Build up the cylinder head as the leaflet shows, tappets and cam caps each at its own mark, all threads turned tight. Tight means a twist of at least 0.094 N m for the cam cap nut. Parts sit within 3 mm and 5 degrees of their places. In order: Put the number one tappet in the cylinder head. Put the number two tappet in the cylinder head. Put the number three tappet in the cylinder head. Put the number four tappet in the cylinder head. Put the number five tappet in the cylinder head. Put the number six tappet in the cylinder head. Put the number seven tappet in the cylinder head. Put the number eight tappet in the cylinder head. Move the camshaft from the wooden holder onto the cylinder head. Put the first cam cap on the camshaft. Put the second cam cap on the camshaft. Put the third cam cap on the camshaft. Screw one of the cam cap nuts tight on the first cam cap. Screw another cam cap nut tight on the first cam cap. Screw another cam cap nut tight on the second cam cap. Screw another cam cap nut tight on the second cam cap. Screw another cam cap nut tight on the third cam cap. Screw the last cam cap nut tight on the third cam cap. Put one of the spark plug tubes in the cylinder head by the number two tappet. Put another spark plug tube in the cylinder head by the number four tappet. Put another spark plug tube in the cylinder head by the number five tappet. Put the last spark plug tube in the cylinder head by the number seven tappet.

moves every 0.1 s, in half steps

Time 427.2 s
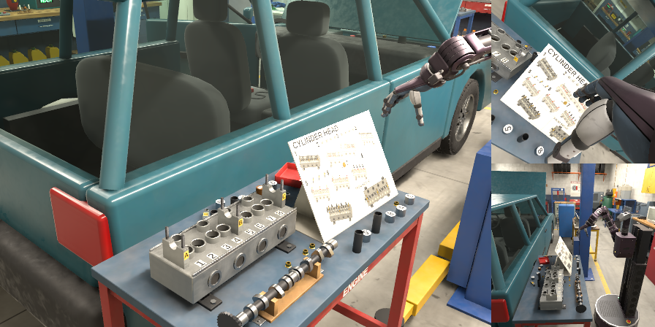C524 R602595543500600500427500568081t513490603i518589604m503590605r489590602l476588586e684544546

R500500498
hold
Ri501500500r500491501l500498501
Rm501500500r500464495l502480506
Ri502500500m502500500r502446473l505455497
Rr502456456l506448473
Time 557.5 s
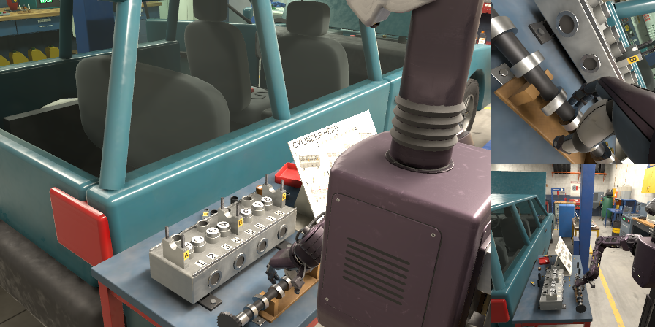C524 R526675476517596520423500564049t513509605i520570605m506570605r492534555l482532550e584587472

hold
Rt500505500i500495500m500495500
Rt500504500i500495500m500494500
Rt500504500i500495500m500494500
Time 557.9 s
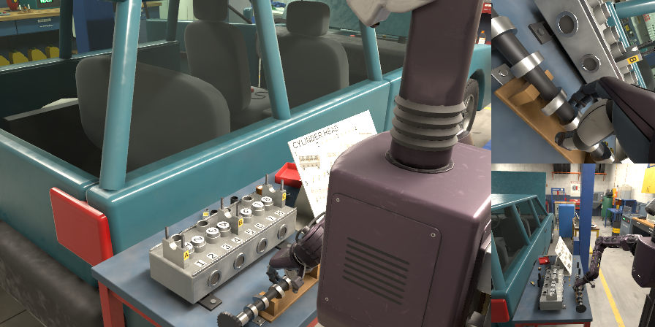C524 R526675476517596520423500564037t513514605i520564605m506564606r492534555l482532550e584587472

Rt500504500i500495500m500494500
Rt500504500i500495500m500494500
Rt500504500i500495500m500494500
Rt500504500i500495500m500499500
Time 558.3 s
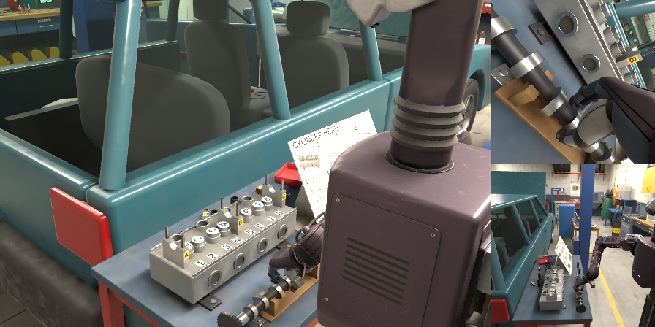C524 R526675476517596520423500564027t513518605i520558605m506558606r492534555l482532550e584587472

Rt500501500i500499500m500498499
Rt501516496i499493498m499491496r500500499l500501499
Rt503531488i498485495m499483493r500500497l501500498
Rt505541479i497479491m498478489
Rt504533486i498483494m499482492l501500498
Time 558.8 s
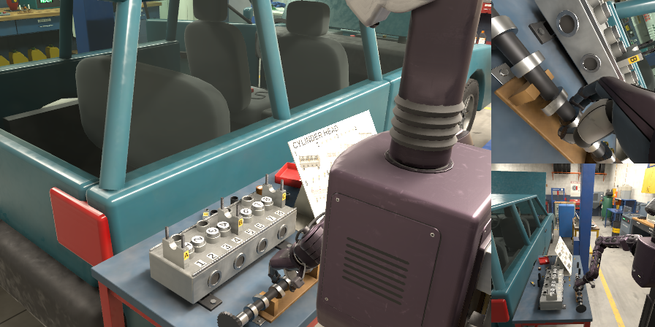C524 R526675476517596520423500564022t513522604i520556605m506556605r492534554l482533549e584588472

R498482498t503528489i499484495m497484494r500500498l501500498
R496458498t502531486i498483494m496483493r500500498
R494434502t502529487m497483492r500500498l500500498e520460506
R488416504t503534484i497481493m498482491r500500498l500500498
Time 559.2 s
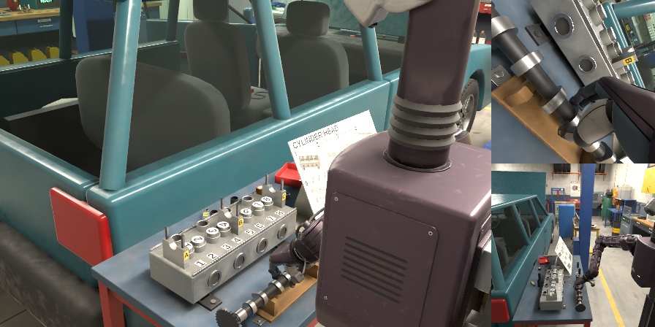C524 R526671476517597520423500564020t514523604i519556605m507554606r492533551l483533546e586585472

R482402506t504537481i498479492m497480490r500500498
R476406512t504539479i498478491m498480489r500500498l500501498
R470414520r500501498
R466426525500500500500
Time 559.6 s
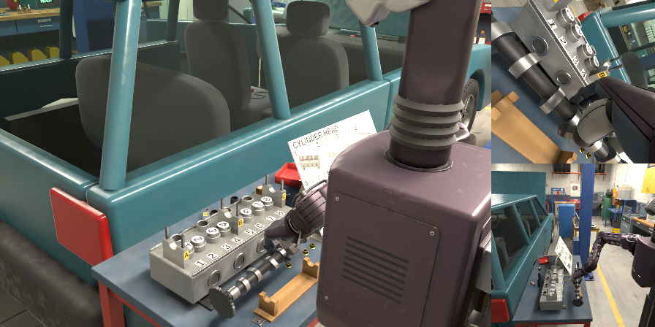C524 R522656479517596520423500564019t513523604i519556605m505553605r492534549l482534544e588578473

R460434529
R453442533e480472510
R451446535t504538479i499477490r500501499l500501499
R451448535m501483491
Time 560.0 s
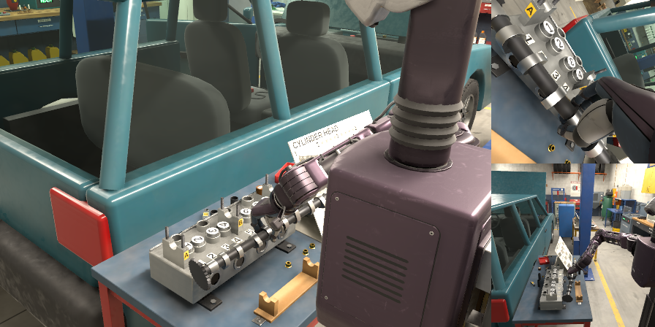C524 R514647486517596520423500564019t515523604i516557605m503552604r492534548l482534543e584573475

R451448535
R449450537
R451450537t500537480i504475490r499501499
R451448537t502537480i505477492m503483491
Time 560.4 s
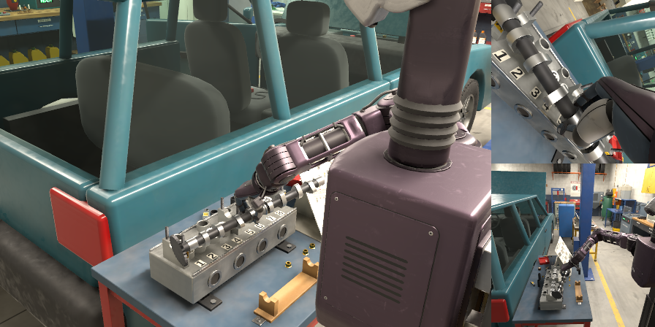C524 R506640493517597520423501564018t516524604i512557605m501551604r492535547l482535543e578570476

R449446535e462480505
R449448533e456474505
R449448537t503538479i495477490m496481489
R451456537i494479491m495481490
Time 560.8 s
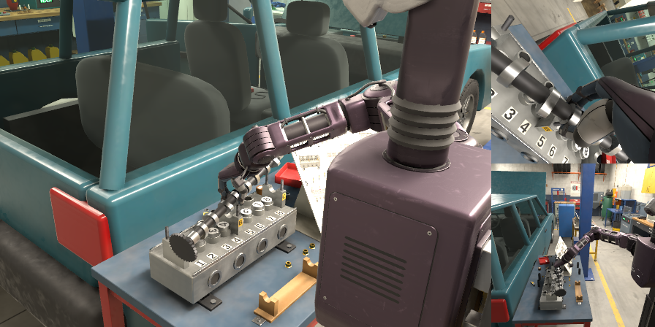C524 R495632502517596520423501564018t512524604i522556606m509553605r491536547l482535542e570567477

R457476531500500502500
R470506520
R484522508
R496514500t507535481i498476491
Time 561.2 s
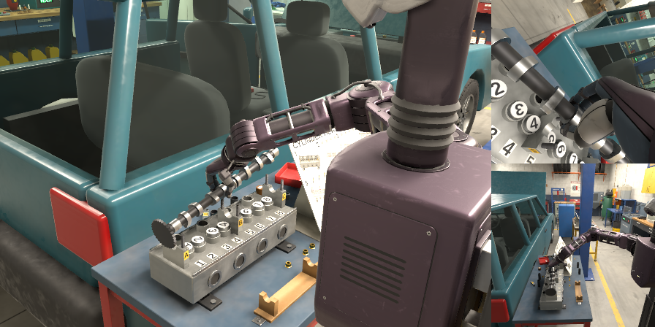C524 R489634507517597519423501564017t513525603i519558606m504551605r491536547l482535542e564568477

hold
hold
Rt506535480i493484492
hold
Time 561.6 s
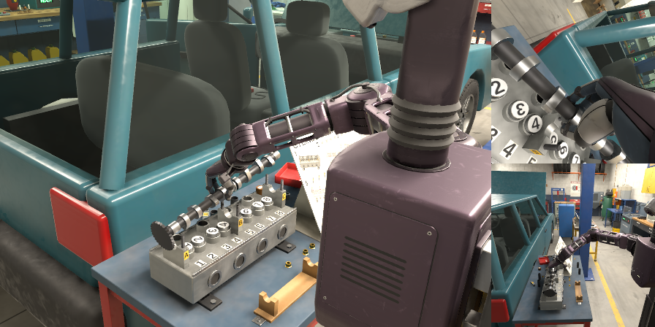C524 R489635507517597520423500564013t512526603i524552605m504552605r491536547l482535542e563568477

hold
R502486492
R502484490
hold
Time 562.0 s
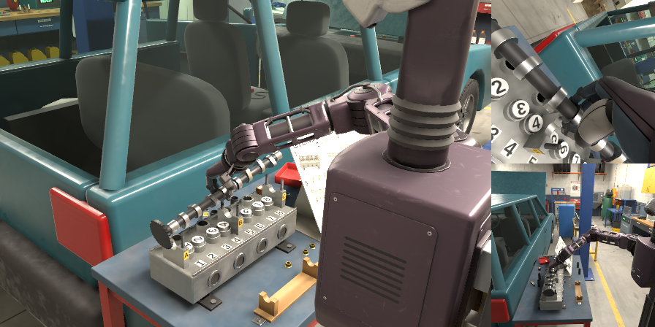C524 R489635507517597520423501564013t511527603i521553604m503552605r491536547l482535542e564568477

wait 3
R500488494
hold
R500488494500500502500
R500488494
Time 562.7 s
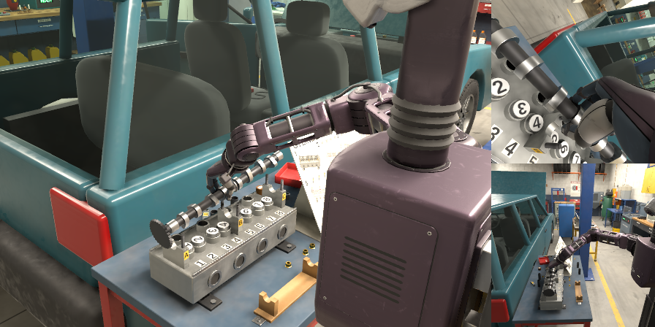C524 R489634507517597519423500564013t511527603i521553604m503552605r491536547l482535542e564568477

R500488494498500502500
R500490494
R500490494498500504500
R502490494
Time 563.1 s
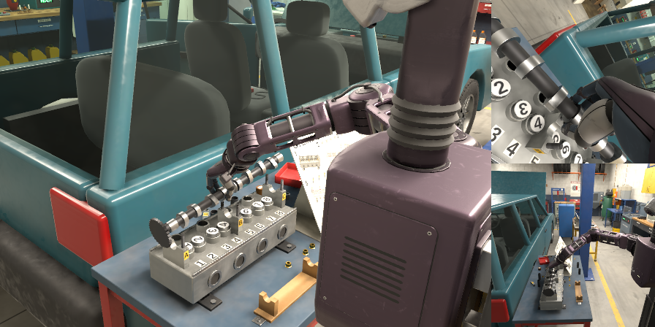C524 R489635507516597518423501564013t511527603i521554604m503552605r491536547l482535542e564569477

R502490494498500504500t506533482
R502490494498498504500
R500490494498498504500
R500490494498498504500
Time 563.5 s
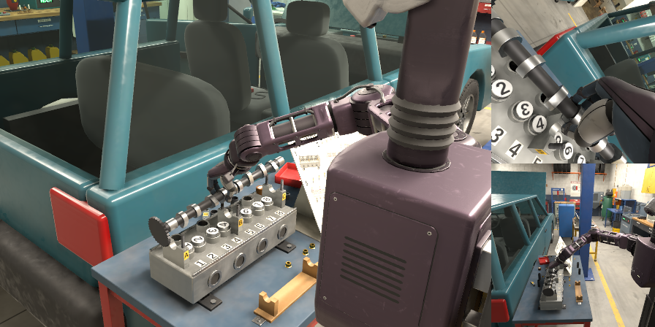C524 R489636506513598516422500563013t511527603i521554604m503552605r491536547l482535542e566569477

R502490494498500504500
R502490494498500504500
R502490494498498506500
R500490494498498506500
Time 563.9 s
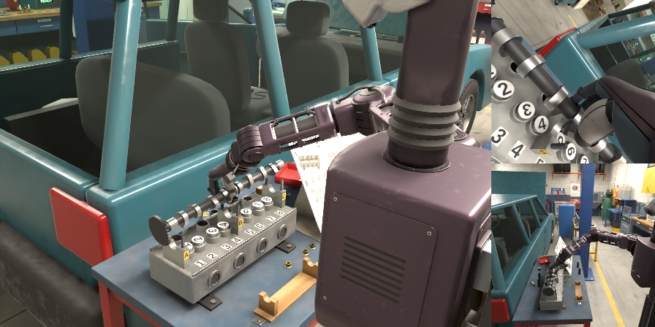C524 R489636506510599514422500562013t511527603i521554604m503552605r491536547l482535542e567570477

R502490494498498504500
R500490494498498504500
R500490494498498504500
R502490494498498504500
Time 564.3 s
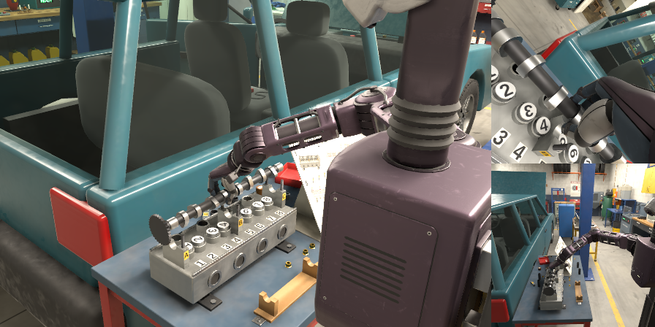C524 R489637506508599512421499561013t511527603i521554604m503552605r491536547l482535542e568570477

R502490494498500504500
R502490494498500504500
R500488494498500502500
R500488494
